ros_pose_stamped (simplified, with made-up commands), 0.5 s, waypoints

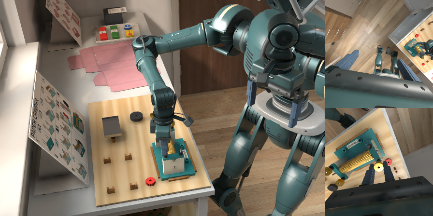R 437 -153 139, 1 0 -100, 71 70 0, 24. L 405 217 478, 0 0 -100, 0 -100 0, 110. Base. Camera 1103 657 1065, -51 -63 -58, -75 66 -4
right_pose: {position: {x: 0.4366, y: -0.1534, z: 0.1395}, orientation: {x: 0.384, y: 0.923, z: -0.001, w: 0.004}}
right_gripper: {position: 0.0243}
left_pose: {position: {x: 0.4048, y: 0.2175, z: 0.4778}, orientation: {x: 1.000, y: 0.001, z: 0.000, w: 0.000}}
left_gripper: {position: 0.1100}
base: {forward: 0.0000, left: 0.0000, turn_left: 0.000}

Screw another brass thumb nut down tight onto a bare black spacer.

right_pose: {position: {x: 0.4364, y: -0.1534, z: 0.1306}, orientation: {x: 0.384, y: 0.923, z: -0.001, w: 0.004}}
right_gripper: {position: 0.0133}
left_pose: {position: {x: 0.4049, y: 0.2175, z: 0.4778}, orientation: {x: 1.000, y: 0.001, z: 0.000, w: 0.000}}
base: {forward: -0.0002, left: -0.0001, turn_left: 0.000}
